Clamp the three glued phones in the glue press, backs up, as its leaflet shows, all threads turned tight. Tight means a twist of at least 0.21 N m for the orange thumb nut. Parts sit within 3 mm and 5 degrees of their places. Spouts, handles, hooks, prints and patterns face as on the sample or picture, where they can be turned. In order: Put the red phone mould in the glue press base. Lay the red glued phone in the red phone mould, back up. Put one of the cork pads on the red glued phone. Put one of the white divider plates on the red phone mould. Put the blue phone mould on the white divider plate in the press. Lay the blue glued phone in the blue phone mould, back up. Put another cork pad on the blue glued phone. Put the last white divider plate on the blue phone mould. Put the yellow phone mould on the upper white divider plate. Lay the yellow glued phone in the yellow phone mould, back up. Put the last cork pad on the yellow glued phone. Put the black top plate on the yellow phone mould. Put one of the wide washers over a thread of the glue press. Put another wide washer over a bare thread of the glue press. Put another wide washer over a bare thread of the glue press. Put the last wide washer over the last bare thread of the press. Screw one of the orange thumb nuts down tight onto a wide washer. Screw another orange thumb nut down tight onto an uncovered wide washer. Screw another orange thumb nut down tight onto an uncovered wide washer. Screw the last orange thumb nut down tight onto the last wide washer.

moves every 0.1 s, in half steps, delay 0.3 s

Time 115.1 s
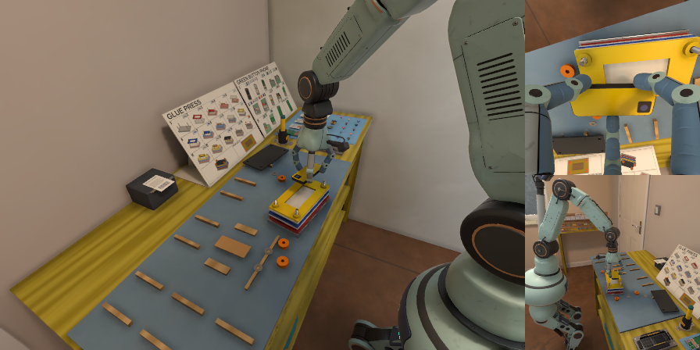C535 R530606399500600501405501470059t500464646i532517646m466520647e561486341

R499520498
R500506500
hold
hold
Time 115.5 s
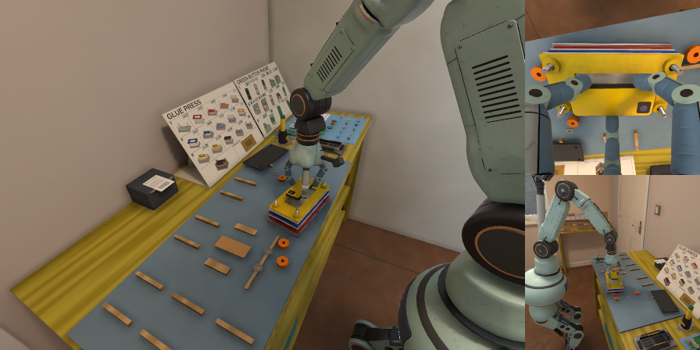C535 R525613392500600500407500463059t500464646i531517646m465520647e558488343

hold
R500504500
R500508500
R502508500501500502500
R502508500i495501500
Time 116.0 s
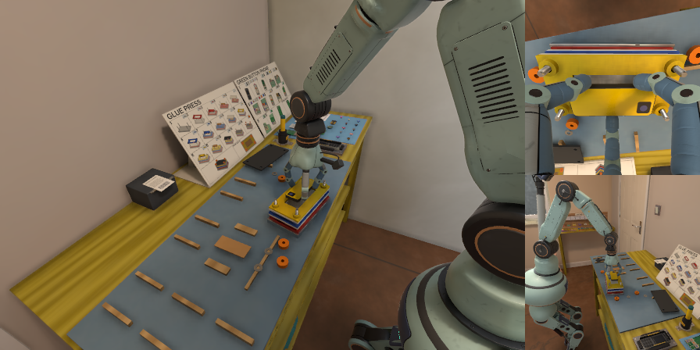C535 R525614392500600500407500463059t500464646i531517646m465520647e558488343

R500508500
R500510502500502500500
R500510502i496498499m508496498
R500510500
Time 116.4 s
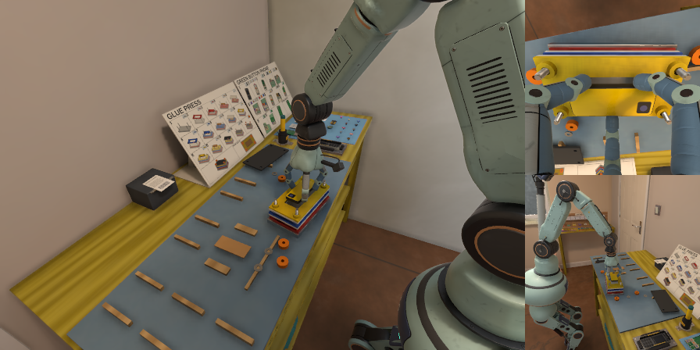C535 R526616392499600500407499463059t500464646i531517646m465520647e557489344

R500508500
R500506500
R500504500
R500504500
